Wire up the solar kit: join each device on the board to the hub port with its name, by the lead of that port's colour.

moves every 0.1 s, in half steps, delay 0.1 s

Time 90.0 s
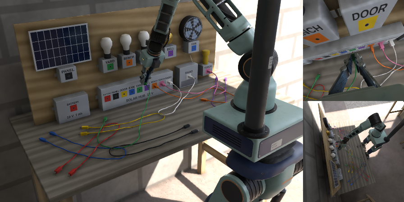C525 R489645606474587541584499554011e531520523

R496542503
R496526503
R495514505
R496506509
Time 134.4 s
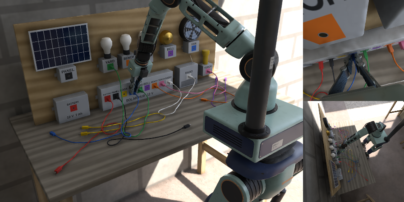C525 R475653606475589538584500555011e520530522

R500500500505500503500
hold
hold
hold
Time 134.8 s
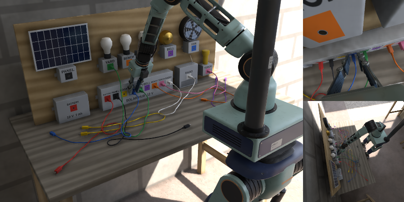C525 R475653606474588540584500555032e521528523

hold
hold
R509478486
R517452472500500500468e514462460
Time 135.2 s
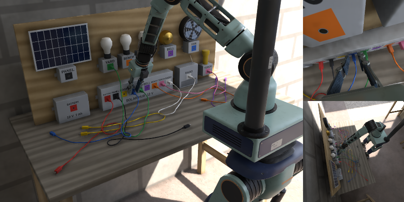C525 R476653605474588540584500555032e521528523

R521424465e521450441
R521410465e525448432
R520402469e528448427
R520402467e530452428
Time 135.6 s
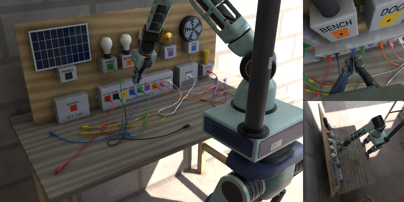C525 R481633597473587541584500555000e529515508

R521414453e537454429
R518430437e541458428
R495462424500496500500e527474433
R467486417500492498500e510490439
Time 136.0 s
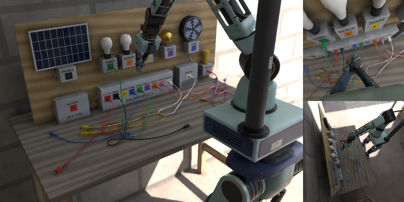C525 R483618584472587540583501556000e537506493

R438494425500492498500e489504445
R418488439500492500500e472516455
R406490450500490500500
R403496454500490500500
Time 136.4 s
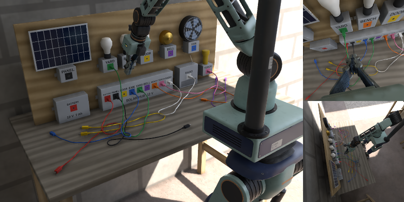C525 R467616570470587538579500561000e533509483

R401506455500490500500
R401514455500490502500
R403522456500492502500
R406528458500492502500
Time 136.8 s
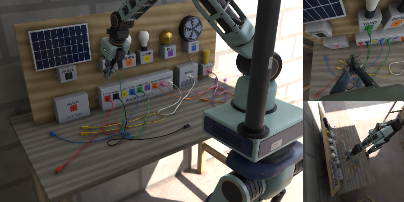C525 R448618561468587537575500566000e525514479

R408532458500490502500
R408536458500490502500e452554487
R410540461500490502500
R410542459500490502500
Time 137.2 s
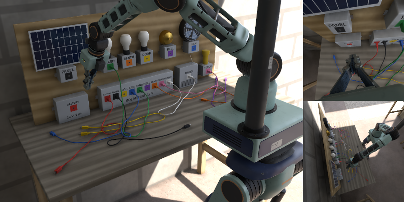C525 R426626550465587534570500572000e512529475

R413544463500492502500
R413548463500492502500
R417556464500490502500
R426558468501492504500
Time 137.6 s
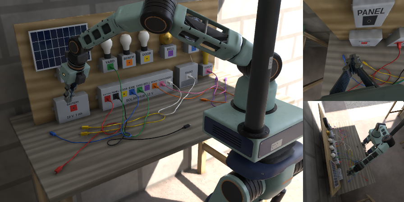C525 R409636542464587533566499575000e505540475

R444554475501494504500
R462542483500496502500
R480522494
hold
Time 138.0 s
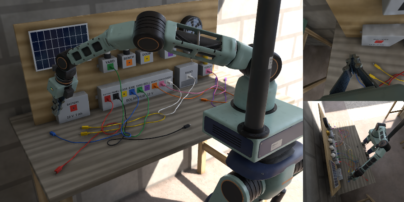C525 R398647537462587531563499578000e498555477

hold
hold
hold
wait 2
R491526496500500500532
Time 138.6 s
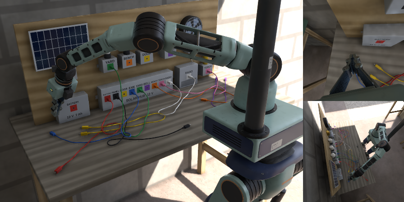C525 R398647537461587531563500578000e498554477

R484550491e485546499
R480568490
R480566490500498502500
R486558493
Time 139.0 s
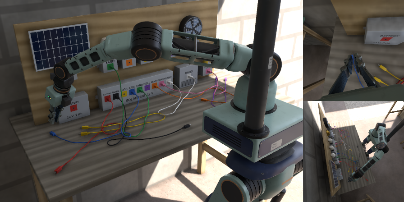C525 R394658535461587531563500578023e495566478

R491544498
R496526499
R500516500500500500500
hold
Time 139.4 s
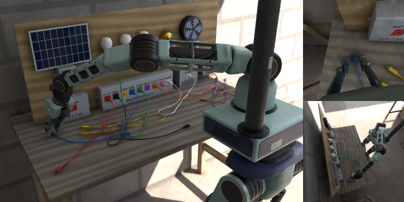C525 R393666534461587531562500578032e494571479

hold
R500500500500500500468
hold
hold
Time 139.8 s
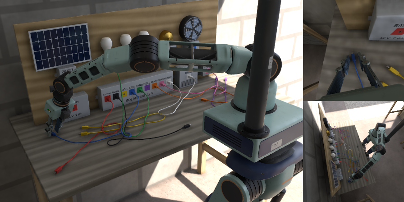C525 R393667534461587531562500578024e494571479

hold
hold
hold
hold
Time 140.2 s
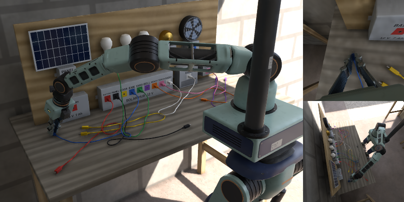C525 R393667534461587531562500578011e494571479

hold
R505474503
R511444506500502500500
R518416511
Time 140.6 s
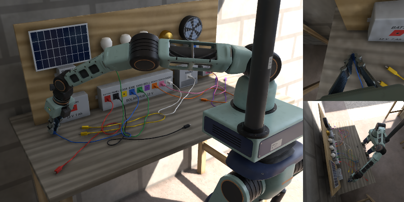C525 R394661535461586531563500578011e495566478

R526404515
R535402521500504498500e524426489
R542404526e526430489
R549410531500504500500
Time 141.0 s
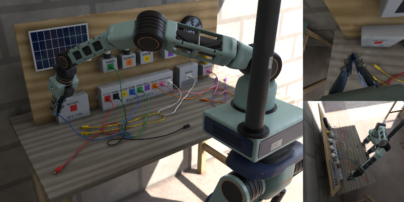C525 R401640539461587532564500577011e500549476

R556416535500504500500
R565424540500504498500
R572434542500506498500
R577444548500506498500
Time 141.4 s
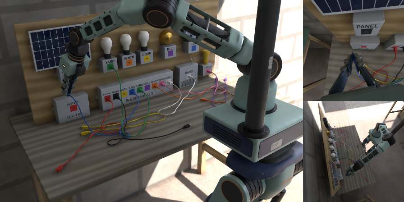C525 R415623548462586533567501575011e509533477

R581452549500504498500
R586460552500504498500
R587468554500506498500e542454514
R589476555500506498500e540460516
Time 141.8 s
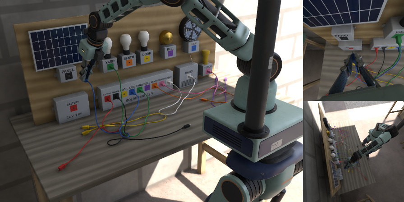C525 R433614560463587534569501572011e519520481

R591482555500504498500e541460522
R593486555500504500500
R593488557500506500500
R591490555500506498500
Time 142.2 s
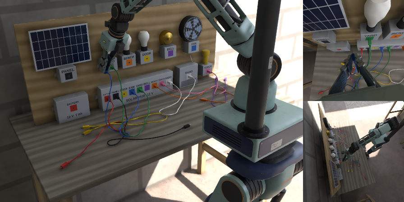C525 R453610572464587535572501570011e529511487

R591490555500504498500
R593490555500504498500
R593488555500504500500
R591488555500506500500e535482523
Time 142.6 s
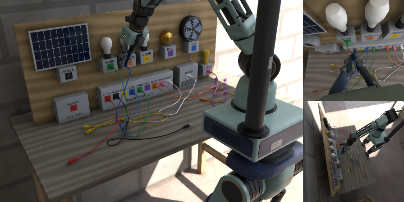C525 R471608583466587536573501568011e537506493

R591488555500506498500
R591490555502504498500
R591490555502504498500
R591488555500506500500
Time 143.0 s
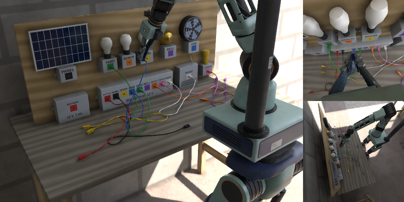C525 R493606597468587538576500565011e547502500

R591488555
R593490557500504500500
R593490555500506498500e518500527
R591488555500506498500e511504526
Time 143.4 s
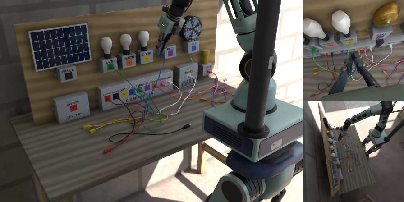C525 R514603609469587538578501562011e553501507

R589488555e513506532
R591490557500504500500e513506536
R591490557502506500500e512508538
R588490560502506500500e509512543
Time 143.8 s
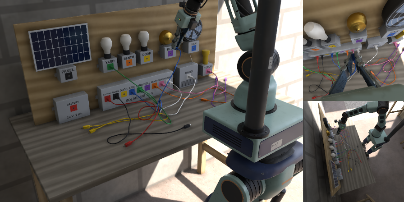C525 R533601622470587539580500560011e556502515

R585488566502506500500e506518552
R582488573e504526560
R575490577500504500500
R568490582500506500500
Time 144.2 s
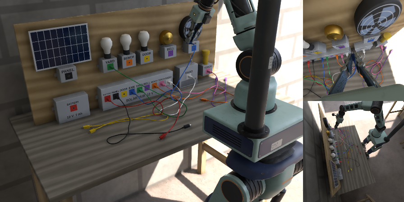C525 R551598638472587540582501557011e557508528

R560490584502506500500
R543492571
R527494552502502500500
R514496528
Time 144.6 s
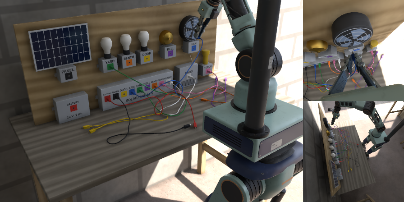C525 R561597653473587541583500555011e559516541

R504498509
R500498502
hold
hold
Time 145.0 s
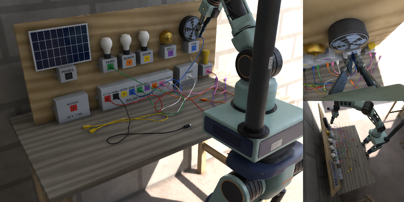C525 R561597654473587541584500555011e560516542

hold
hold
hold
hold
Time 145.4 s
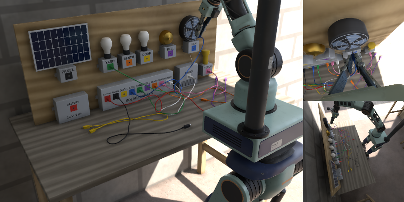C525 R561597654473587541584500555011e560516542

hold
hold
hold
hold
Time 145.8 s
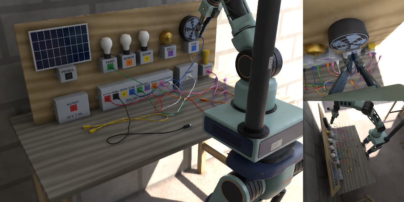C525 R561597654473587541584500555011e560516542

R500504500
R502520498
R502538498
R504554497
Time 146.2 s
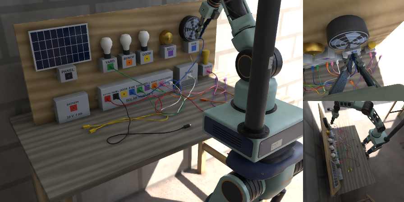C525 R561601654473587541584500555011e560517543

R505560497e495514515
R505556497
R502542498
R500528500
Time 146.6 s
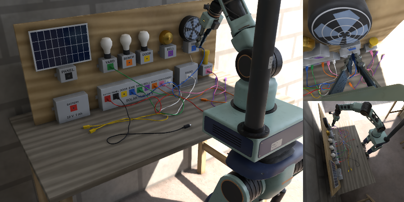C525 R562612653473587541584500555011e559520545

R499514504
R494504509
R492500512
R490500512
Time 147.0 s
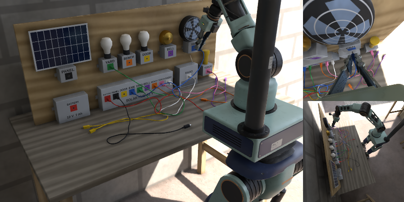C525 R561614655473587541584500555011e559521547

R491500514
R489500517
R488500519
R485500526
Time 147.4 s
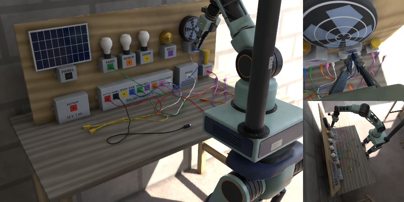C525 R560614657474588540584500555011e558524549

R481500528
hold
hold
R488500519
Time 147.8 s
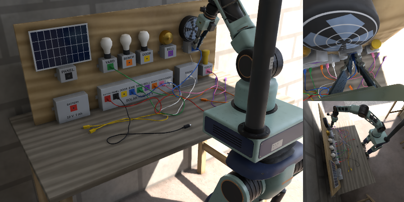C525 R559614659474588539584500555011e558525551

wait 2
R494500509
R498500500505502503521
R498500498
R498500500502500502500
